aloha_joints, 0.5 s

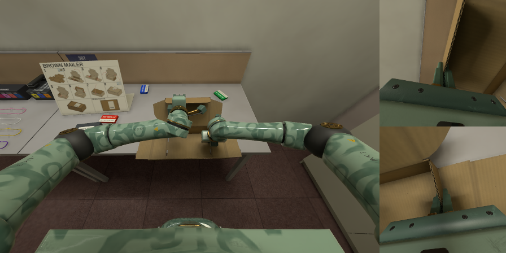R joints 71 28 -97 94 67 -80 100, 507 -109 767, 34 1 -94, 1 -100 0, 3. L joints 66 19 -82 104 20 -101 25, 593 40 969, 95 2 -32, -32 0 -95, 2. Torso joints 314. Base. Head 0 52. Camera 148 0 1343, 62 0 -78, 0 -100 0
[1.147, 0.338, -1.439, 1.808, 0.349, -1.760, 0.444, 0.02, 1.243, 0.481, -1.694, 1.635, 1.165, -1.394, 1.753, 0.03, 0.314, 0.000, 0.000, 0.000, -0.001, 0.901]

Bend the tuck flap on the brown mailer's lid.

[1.146, 0.294, -1.193, 1.912, 0.895, -2.075, 0.358, 0.00, 1.228, 0.473, -1.701, 1.611, 1.152, -1.377, 1.747, 0.05, 0.312, 0.000, 0.000, 0.000, 0.000, 0.901]
